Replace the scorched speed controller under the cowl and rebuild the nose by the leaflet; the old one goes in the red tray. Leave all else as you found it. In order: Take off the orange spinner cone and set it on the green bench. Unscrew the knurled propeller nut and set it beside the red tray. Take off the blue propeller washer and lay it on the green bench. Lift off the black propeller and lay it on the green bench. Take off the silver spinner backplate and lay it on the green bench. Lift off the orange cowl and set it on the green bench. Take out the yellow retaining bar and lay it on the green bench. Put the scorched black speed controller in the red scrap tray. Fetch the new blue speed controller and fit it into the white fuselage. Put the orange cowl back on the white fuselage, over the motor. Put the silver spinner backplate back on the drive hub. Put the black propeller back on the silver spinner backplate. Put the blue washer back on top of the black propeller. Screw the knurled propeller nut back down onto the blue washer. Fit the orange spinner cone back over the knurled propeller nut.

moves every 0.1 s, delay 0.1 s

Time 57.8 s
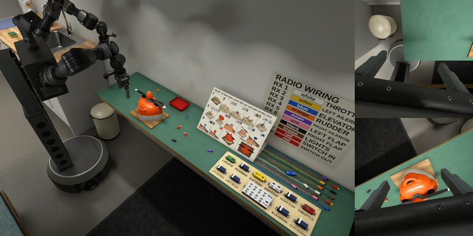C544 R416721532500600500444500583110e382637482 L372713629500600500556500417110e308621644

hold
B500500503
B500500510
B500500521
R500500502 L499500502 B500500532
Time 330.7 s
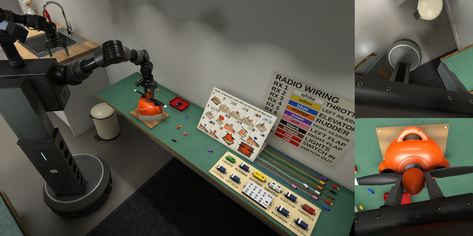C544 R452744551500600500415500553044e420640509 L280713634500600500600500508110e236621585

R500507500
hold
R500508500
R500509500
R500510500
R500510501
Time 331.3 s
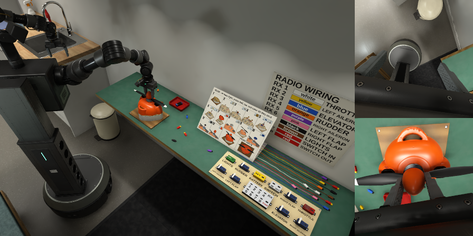C544 R452744551500600500415500553044e420641509 L280713634500600500600500508110e236621585

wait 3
R500509500
R500507500
R500505500
R500504500
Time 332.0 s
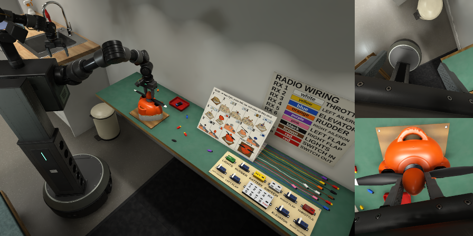C544 R452744551500600500415500553044e420641509 L280713634500600500600500508110e236621585

R500502500
R500501500
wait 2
R500501500500500500509
R500501500500500500518
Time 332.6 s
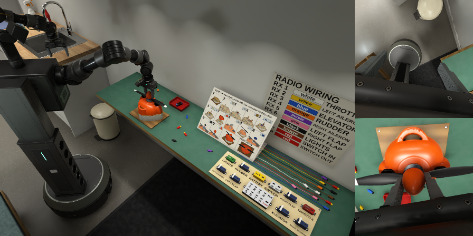C544 R452744551500600500415500553044e420640509 L280713634500600500600500508110e236621585

hold
hold
hold
hold
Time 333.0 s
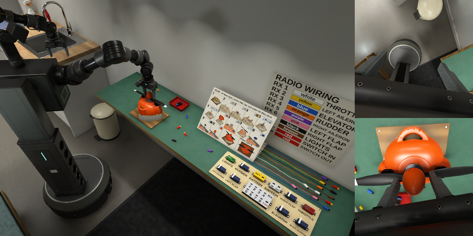C544 R453744551500600500415500553062e420640509 L281713634500600500600500508110e236621585

hold
R499493500
R500487500
R500478500
R499472500
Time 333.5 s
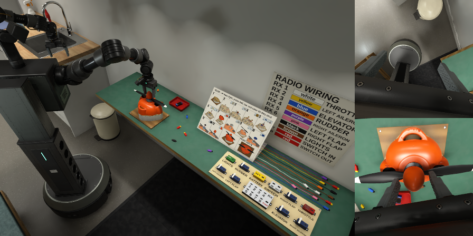C544 R453741551500600500415500553062e419639509 L281713634500600500600500508110e236621585

R498470499
R497472499
R488473498
R477473497e484490483
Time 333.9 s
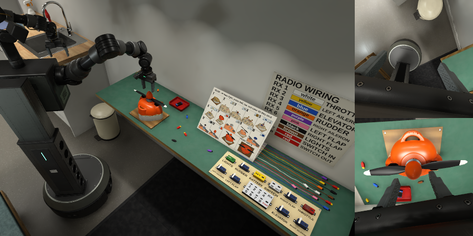C544 R451728551500600500415500553062e413632508 L281713634500600500600500508110e236621585

R466470495e486500471
R461469493e488505467
R467475493e489503475
R476483495e492502485
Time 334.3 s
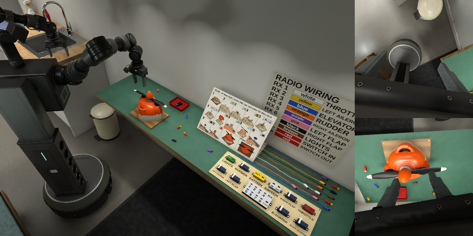C544 R437716549501600500415500553062e407631498 L280713634500600500600500508110e236621585

R488492499e497502493
hold
R500500500
hold
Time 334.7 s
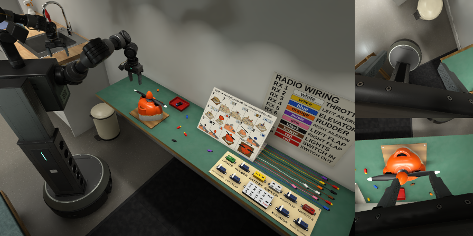C544 R433713548500600500415500553062e405631493 L281713634500600500600500508110e236621585

hold
hold
hold
hold
hold
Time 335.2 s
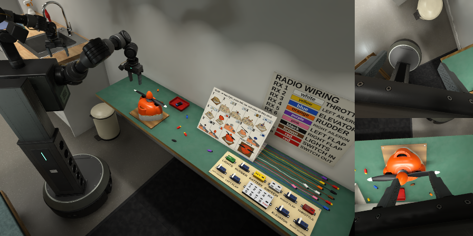C544 R433713548500600500415500553062e405631493 L280713634500600500600500508110e236621585

hold
hold
hold
hold
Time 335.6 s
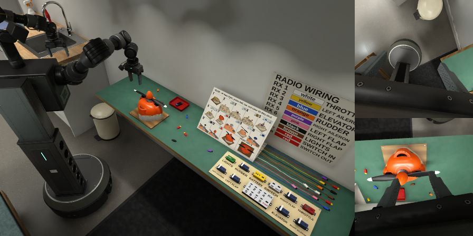C544 R433713548500600500415500553062e405631494 L281713634500600500600500508110e236621585

hold
hold
hold
hold
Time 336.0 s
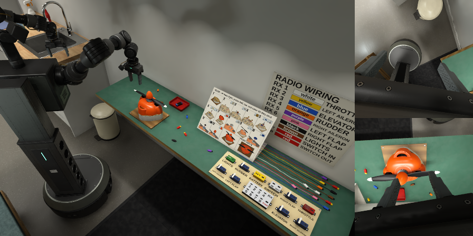C544 R433713548500600500415500553062e405631494 L281713634500600500600500508110e236621585

done
